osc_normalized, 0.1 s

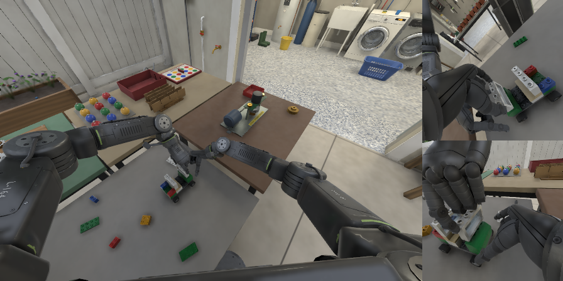R 493 69 835, -49 51 -70, 72 69 0, 61, tips 12 -11 103, 13 89 104, 5 36 62, -8 34 55, -18 33 50. L 465 93 886, 0 0 -100, 73 68 0, 39, tips 12 -4 105, 12 -73 105, 6 -37 53, -8 -35 47, -18 -35 43. Base. Head -4 49. Camera 133 -5 1433, 65 -5 -75, -7 -100 0

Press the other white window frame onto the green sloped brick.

[-0.023, 0.020, -0.032, 0.000, 0.000, 0.000, -0.51, 0.000, 0.000, 0.000, 0.000, 0.000, 0.000, 0.000, 0.000, 0.000, 0.000, 0.000, 0.000, 0.000, 0.000, 0.000, 0.000, 0.000, 0.000, 0.000, 0.000, 0.000, 0.42, 0.000, 0.000, 0.000, 0.000, 0.000, 0.000, 0.000, 0.000, 0.000, 0.000, 0.000, 0.000, 0.000, 0.000, 0.000, 0.000, 0.000, 0.000, 0.000, 0.000]
